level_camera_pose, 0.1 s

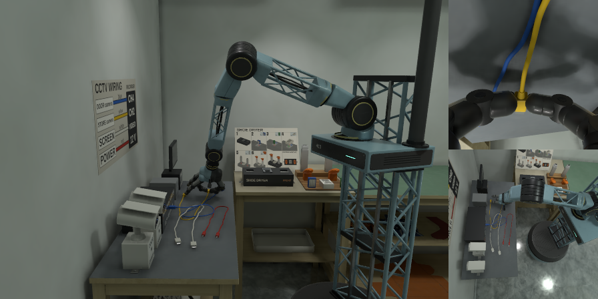R -78 584 1692, -12 87 47, -99 -15 2, 8, tips 0 -19 157, 30 105 170, 0 12 160, -30 103 173. Camera 611, 0 21 98, 100 -1 0
R480646673488587547401485502008t500500500i500500500m500500500r500500500

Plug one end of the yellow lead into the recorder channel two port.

R480644673488587547401485502000t500511494i500492504m500483490r500495503
